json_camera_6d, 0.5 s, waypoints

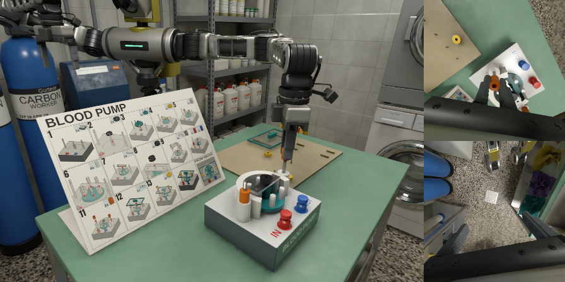R -507 -256 890, -1 92 40, 96 13 -26, 110. L 176 25 623, -1 92 40, -7 40 -92, 19. Base. Camera 440, 1 -92 -40
{"right": {"position": [-0.507, -0.256, 0.890], "rotation": [0.293, -0.376, 0.879, 0.956, 0.127, -0.264], "gripper": 0.110}, "left": {"position": [0.176, 0.025, 0.623], "rotation": [0.998, 0.039, -0.056, -0.067, 0.395, -0.916], "gripper": 0.019}, "base": [0.000, 0.000, 0.000]}

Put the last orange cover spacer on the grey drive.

{"right": {"position": [-0.507, -0.256, 0.889], "rotation": [0.293, -0.377, 0.878, 0.956, 0.127, -0.265], "gripper": 0.110}, "left": {"position": [0.175, 0.036, 0.628], "rotation": [0.998, 0.039, -0.056, -0.067, 0.396, -0.916], "gripper": 0.000}, "base": [0.000, 0.000, 0.000]}
